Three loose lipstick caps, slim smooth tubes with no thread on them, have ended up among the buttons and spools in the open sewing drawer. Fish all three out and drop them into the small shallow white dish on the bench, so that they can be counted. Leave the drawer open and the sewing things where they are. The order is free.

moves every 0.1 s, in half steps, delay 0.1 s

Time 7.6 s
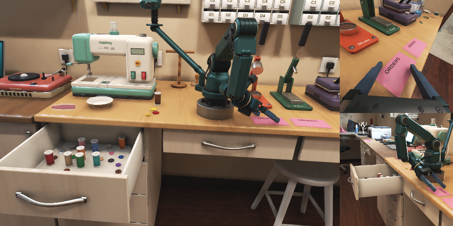C522 R597586461577554535546491412080

R497500465
R496500462
R496500462
R497500465
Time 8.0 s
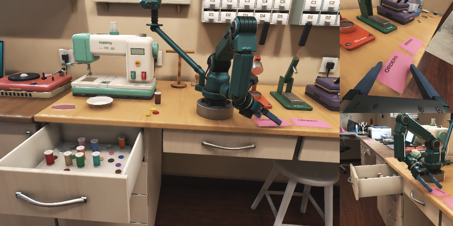C522 R597586456577554535546491412080

R499500470
R499500479
R499496488
R499490497
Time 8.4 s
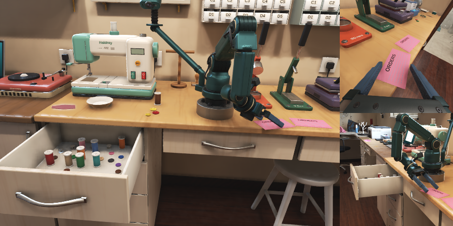C522 R596586451577554535546491412080

R500478500
R500468500
R499464497
R500468496
